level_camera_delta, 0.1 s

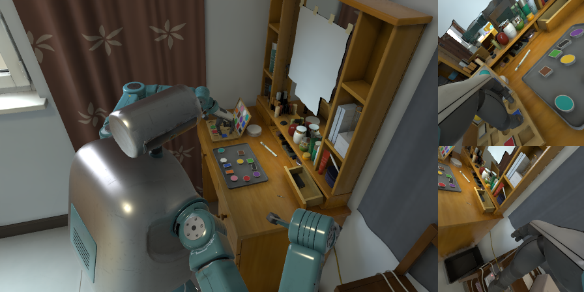R 242 651 389, 0 100 0, 76 0 65, 96, tips 15 -12 123, 21 106 124, 4 106 125. L 35 826 1103, 0 100 0, -98 0 -20, 18, tips 15 -24 124, 15 -70 126, 7 -43 68. Base. Camera 877, 0 64 77, 100 0 0

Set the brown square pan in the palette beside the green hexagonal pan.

R500500500 L519491452500501500501t500500500i500500500m499500506 B500500500
